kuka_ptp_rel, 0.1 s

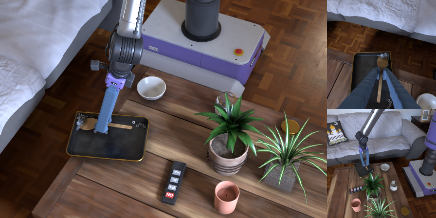R joints 85 84 60 -27 39 -73, -17 -867 56, -29 -2 -96, -17 99 3, 12. Torso joints 191. Camera 648 -1712 1427, -28 56 -78, 90 43 -2

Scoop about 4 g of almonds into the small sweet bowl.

PTP_REL {A1 -1.11, A2 0.66, A3 0.03, A4 -3.65, A5 0.48, A6 3.85}
GRIP(0.0)
